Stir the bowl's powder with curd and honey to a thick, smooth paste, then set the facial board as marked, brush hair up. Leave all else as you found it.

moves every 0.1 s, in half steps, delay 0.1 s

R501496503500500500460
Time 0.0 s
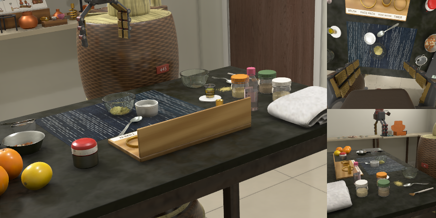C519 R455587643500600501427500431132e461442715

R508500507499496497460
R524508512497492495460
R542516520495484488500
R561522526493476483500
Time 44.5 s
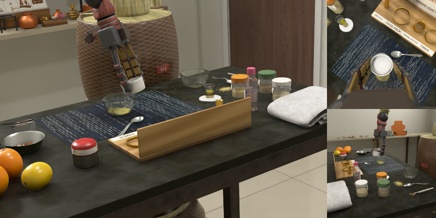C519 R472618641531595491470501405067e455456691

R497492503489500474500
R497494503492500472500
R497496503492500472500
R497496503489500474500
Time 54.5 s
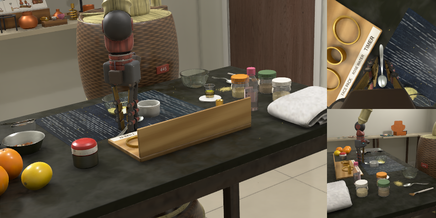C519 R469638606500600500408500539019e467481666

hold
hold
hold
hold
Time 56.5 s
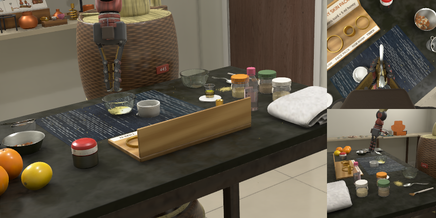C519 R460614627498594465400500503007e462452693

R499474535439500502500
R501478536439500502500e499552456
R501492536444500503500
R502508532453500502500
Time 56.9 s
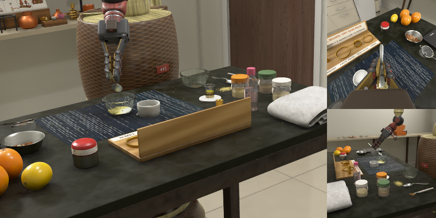C519 R460609634498571429400500503007e461456693

R501528523468500500500
R501536517479500500500
R499526510
R500510506
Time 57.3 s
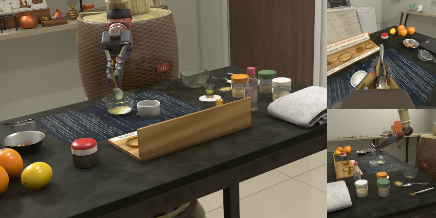C519 R460613639497552414400500503007e460475680

hold
hold
hold
hold
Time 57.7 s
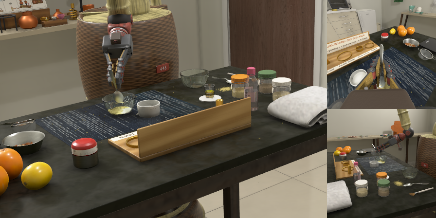C519 R460615639497550414400500503007e460478678

hold
R490508499
R483518495
R483522486
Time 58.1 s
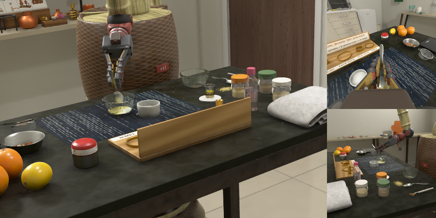C519 R460616639497550414400500503007e460478678

R492516479
R507512477
R523506480
R531500495
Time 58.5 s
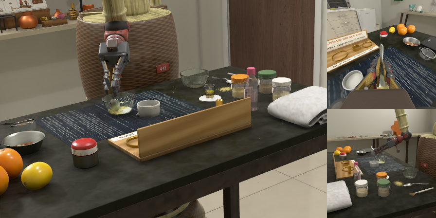C519 R458620635498550414400500503007e458483675

R532498512
R521496528
R508496536498500499500
R487498534
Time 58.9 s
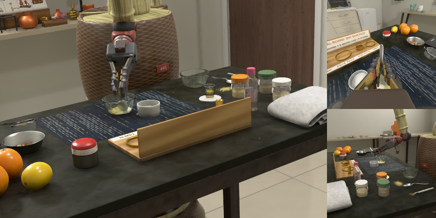C519 R464621636497550414400500503007e465484675

R473498525
R464496508
R464496493
R474496475
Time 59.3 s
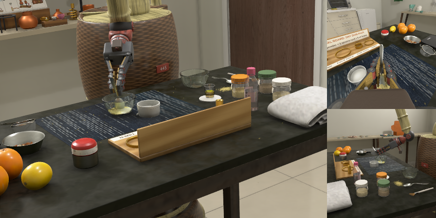C519 R459621640497550413400500503007e459485675

R488496465
R513496464
R532496472
R546496494
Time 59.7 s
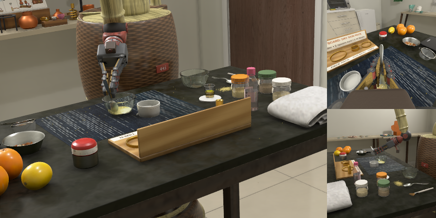C519 R458621633498550413400500503007e459483675

R545496516
R532496539
R510496549
R484496545
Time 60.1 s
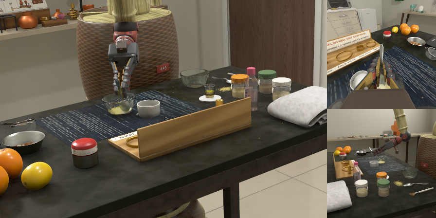C519 R465621637497550414400500503007e467484675

R462498534
R451498510
R452498487
R469496465
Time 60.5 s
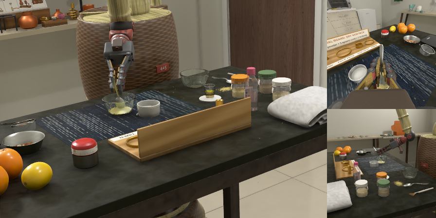C519 R458621641497550413400500503007e455485676

R491496455
R520496458
R539496470
R550494495
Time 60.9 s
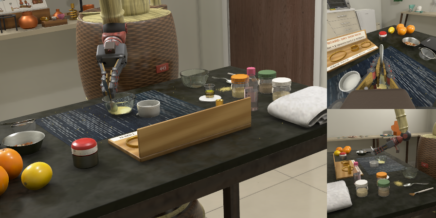C519 R456621633498550413400500503007e456483676

R546496519
R531496541
R509496551
R482496549
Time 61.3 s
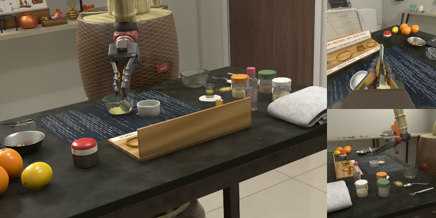C519 R465621635497550414400500503007e467483676

R461498536
R448498511
R450498486
R468496463
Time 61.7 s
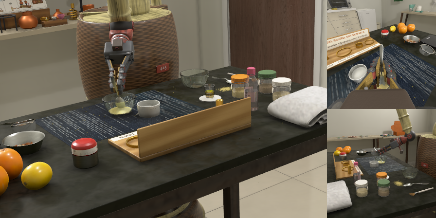C519 R458621641497550413400500503007e455485677

R492496453
R520496456
R541496471
R549496497
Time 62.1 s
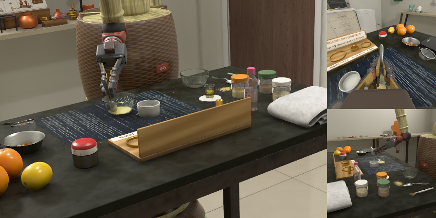C519 R456621633498550413400500503007e456483676

R548496519
R532496539
R510496549
R481496546
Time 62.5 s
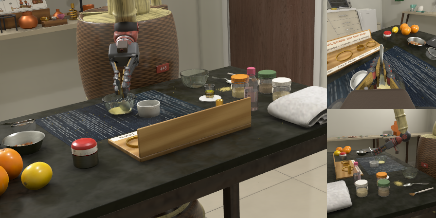C519 R466621636497550414400500503007e467484677

R465498537
R471498520
hold
hold
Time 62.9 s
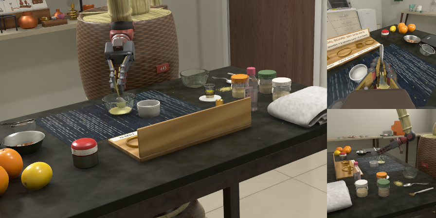C519 R461621642498550413400501503007e461485677

R503496503
hold
hold
R497496503
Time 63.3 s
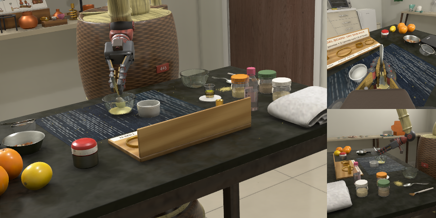C519 R461621642497550413400500503007e461485677

R497496503
hold
hold
hold
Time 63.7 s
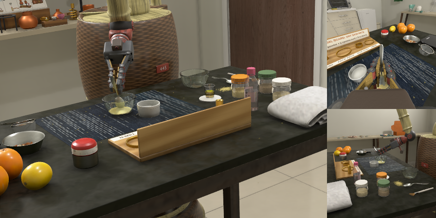C519 R460621643497550413400500503007e460485677

R481498486
R467498471
R479496460
R507496464
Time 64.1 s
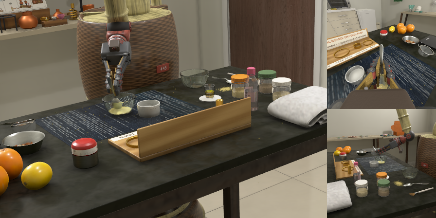C519 R457621640497550413400500503007e456484677

R529494480
R536496499
R527494515
R511496524
